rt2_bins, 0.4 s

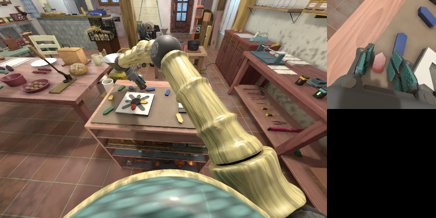R 934 39 48, 5 -53 -85, -100 -10 1, 46. Head -9 45. Camera 130 -12 553, 70 -11 -71, -15 -99 0

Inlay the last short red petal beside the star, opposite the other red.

0 128 128 128 128 128 128 252 128 128
